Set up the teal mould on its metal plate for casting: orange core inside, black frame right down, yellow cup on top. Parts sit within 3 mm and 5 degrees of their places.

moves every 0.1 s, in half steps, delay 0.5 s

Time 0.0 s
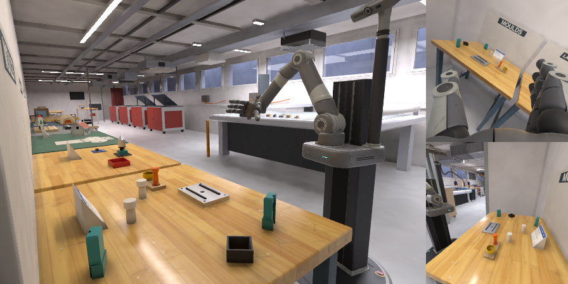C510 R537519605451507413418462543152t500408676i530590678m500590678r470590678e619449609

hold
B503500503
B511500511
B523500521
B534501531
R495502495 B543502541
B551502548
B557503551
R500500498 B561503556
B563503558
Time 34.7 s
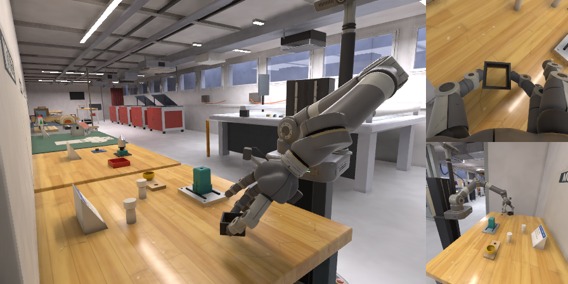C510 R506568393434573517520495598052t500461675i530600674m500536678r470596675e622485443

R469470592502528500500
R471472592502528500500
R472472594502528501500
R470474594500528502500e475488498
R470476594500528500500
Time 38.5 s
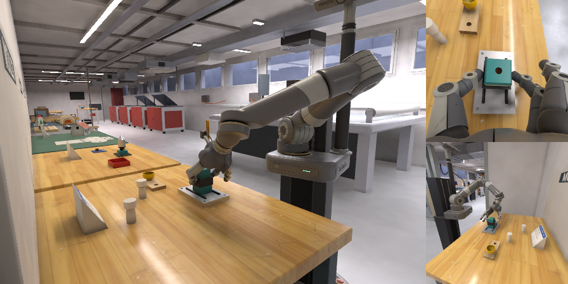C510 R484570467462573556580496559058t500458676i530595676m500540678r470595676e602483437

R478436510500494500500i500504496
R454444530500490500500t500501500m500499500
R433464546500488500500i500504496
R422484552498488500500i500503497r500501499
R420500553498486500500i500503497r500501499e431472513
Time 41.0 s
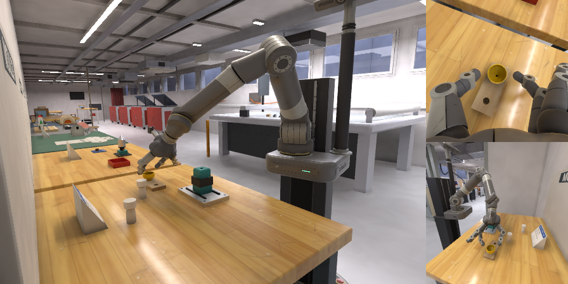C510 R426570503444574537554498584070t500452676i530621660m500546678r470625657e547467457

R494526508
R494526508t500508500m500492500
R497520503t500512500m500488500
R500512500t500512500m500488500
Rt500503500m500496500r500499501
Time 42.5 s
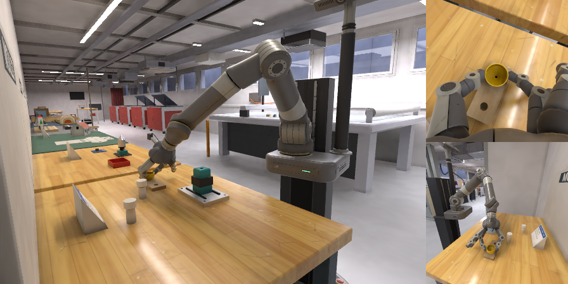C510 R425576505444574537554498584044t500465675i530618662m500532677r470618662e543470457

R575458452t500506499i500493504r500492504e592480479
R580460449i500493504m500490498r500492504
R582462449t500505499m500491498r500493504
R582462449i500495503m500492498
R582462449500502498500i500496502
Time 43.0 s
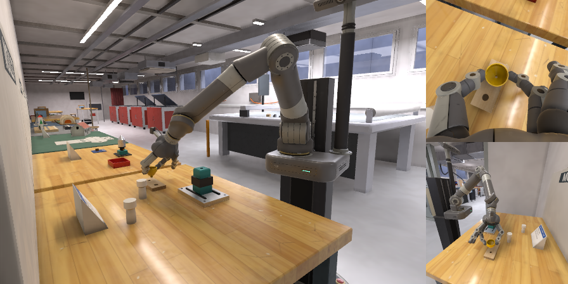C510 R430568501444574537553499585044t500465675i530607670m500532678r470607670e548465458

R582462447t500504499i500498501m500493498r500499500
R582462447r500501499
R582462449i500502500r500502499e600504512
R582462449m500492498e595506517
R579466452t500505499i500500501m500491498e586510516
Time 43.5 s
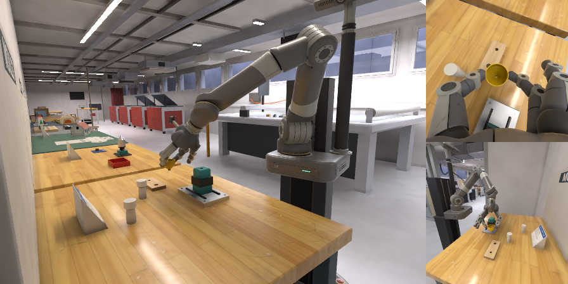C510 R455556486444575536553499584044t500465675i530597675m500532678r470596676e582460455

R571476453i500498501r500498501e576514514
R551494467i500499500e551516506
R521514486r500497501e517512496
R503520495i500499500r500498501e500506492
Ri500497501e497502495
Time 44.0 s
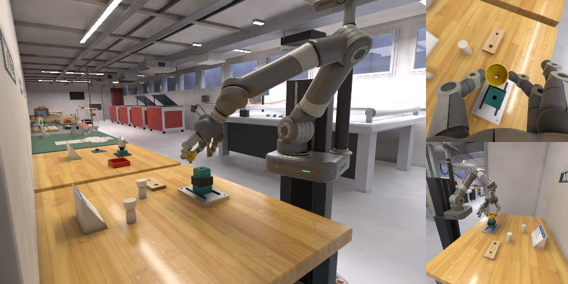C510 R478546472444575536554499584044t500464675i530599675m500532678r470598675e609461459

R500502500
hold
hold
R500508498502500501500
R501518496
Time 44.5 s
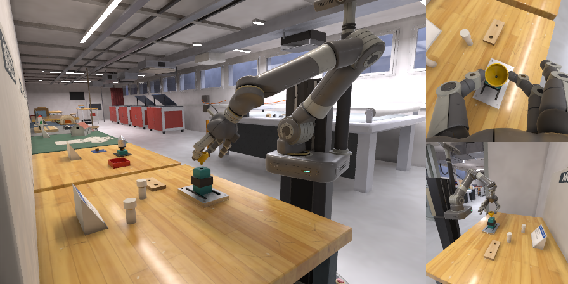C510 R485548468445575537554498584044t500465675i530597675m500532678r470595676e615463459

R501522496502500501500
R500520498
R500516500
R500514500
R500508500
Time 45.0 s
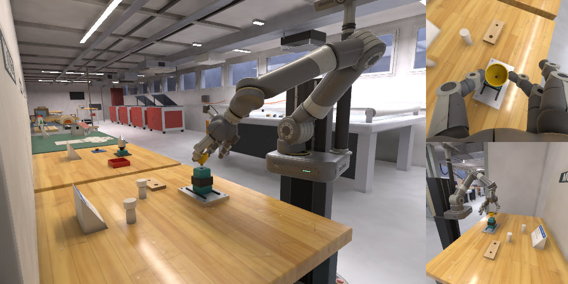C510 R485549467444574537554498584044t500465675i530595676m500532678r470595676e615464458

hold
hold
Rt500504500m500493499
Rt500501500m500498500
R500500498t500499500m500501500
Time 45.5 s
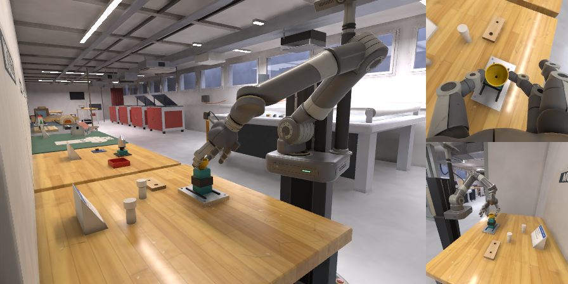C510 R485554467444574538554498584044t500465675i530595676m500532678r470595676e614467455

Rt500498500m500502500
R500500500t500496500m500503500
Rt500495500m500504500
R500492500t500492500i500514492m500509500r500514492
R502480500i500520489r500517491
R511462493i500522487r500517490e517490520
R521448486t500497500i500517488r500515490e528490528
R536442479i500511491r500513490e543496531
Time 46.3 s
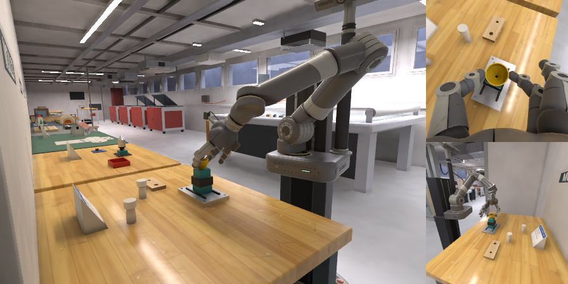C510 R485554467444574538554498584051t500461676i530595676m500536678r470595676e614467455

R548442469i500508494r500511492e549502529
R548446469e546504526
R541454473r500503497e536504520
R528470481e524504513
R516482488e512504507
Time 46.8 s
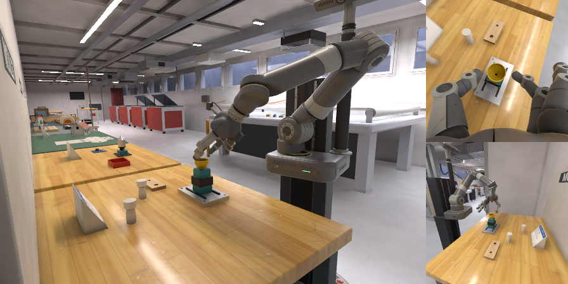C510 R488544465444574538554498584064t500455676i530618662m500543678r470616664e618465459

R507492494e505502503
hold
hold
hold
hold
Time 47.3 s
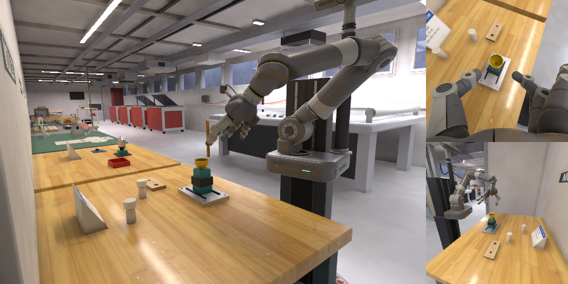C510 R500532457444574538554498584065t500455676i530624657m500543678r470624657e630466466

hold
hold
hold
hold
hold
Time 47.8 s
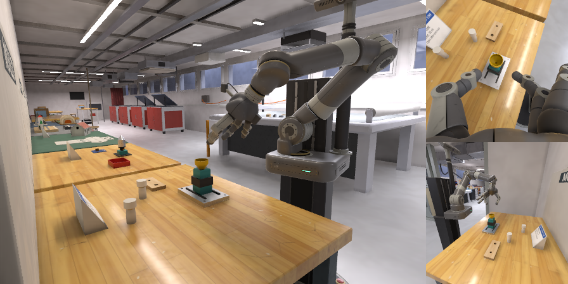C510 R500531457444574538554498584065t500455676i530624657m500543678r470624657e630466466

hold
hold
hold
hold
hold
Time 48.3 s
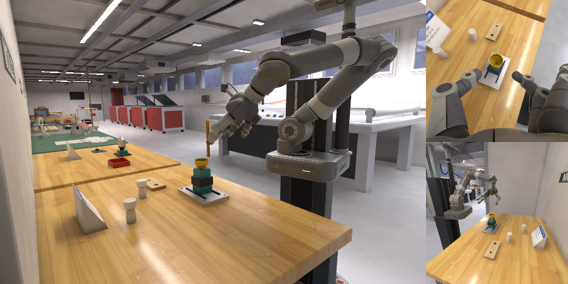C510 R500531457444574538554498584065t500455676i530624657m500543678r470624657e630466466

done
